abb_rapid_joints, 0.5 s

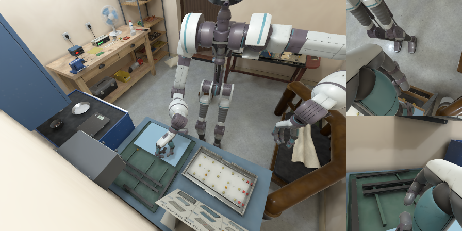R joints 13 13 -20 111 -25 -70 78, 663 -172 77, 47 14 -87, 66 -71 24, 5, tips 24 40 133, 26 77 135, 9 54 93. L joints 67 88 -76 124 91 -76 -107, 417 461 204, 39 24 -89, 67 58 45, 25, tips 22 -36 153, 30 -81 154, 6 -81 155. Torso joints 565. Base. Camera 1038 142 992, -59 -33 -74, -38 92 -10
T_ROB_R: MoveAbsJ [12.6,13.2,-20.5,110.9,-25.4,-70.4,77.8], vmax, fine, tool0;
T_ROB_R: g_MoveTo 5.1;
T_ROB_R: Set_thumb [24.1,39.8,133.0];
T_ROB_R: Set_index [26.4,76.6,135.1];
T_ROB_R: Set_middle [8.9,53.9,92.9];
T_ROB_L: MoveAbsJ [67.2,87.8,-75.5,123.7,90.9,-76.3,-107.0], vmax, fine, tool0;
T_ROB_L: g_MoveTo 24.8;
T_ROB_L: Set_thumb [21.5,-35.6,153.1];
T_ROB_L: Set_index [29.5,-80.8,154.5];
T_ROB_L: Set_middle [6.2,-80.7,154.9];
Set_torso [565.0];
Set_base [0.0,0.0,0.0];

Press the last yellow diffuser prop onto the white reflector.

T_ROB_R: MoveAbsJ [14.2,12.7,-12.6,110.1,-22.2,-83.6,86.5], vmax, fine, tool0;
T_ROB_R: g_MoveTo 5.2;
T_ROB_R: Set_thumb [24.1,39.7,132.9];
T_ROB_R: Set_index [26.0,76.5,135.0];
T_ROB_R: Set_middle [8.9,54.0,92.7];
T_ROB_L: MoveAbsJ [67.2,87.7,-75.5,123.8,90.9,-76.4,-106.9], vmax, fine, tool0;
T_ROB_L: g_MoveTo 24.6;
T_ROB_L: Set_thumb [21.5,-35.1,153.1];
T_ROB_L: Set_index [29.5,-80.9,154.5];
T_ROB_L: Set_middle [6.2,-80.8,154.9];
